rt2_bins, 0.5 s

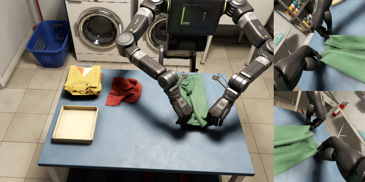R 605 -79 66, 0 0 -100, 71 71 0, 0, tips 16 48 124, 18 60 125, 3 50 127, -12 48 121, -27 49 110. L 606 61 64, 0 0 -100, -71 71 0, 0, tips 17 -44 124, 22 -59 127, 3 -46 124, -13 -47 122, -28 -49 109. Base. Camera 1345 -282 1034, -69 -1 -73, -4 100 2

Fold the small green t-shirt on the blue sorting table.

0 122 128 140 128 126 128 255 128 128 128 128 128 128 128 128 128 128 128 128 128 128 128 122 129 142 128 126 128 255 128 128 128 128 128 128 128 128 128 128 128 128 128 128 128 128 128 128
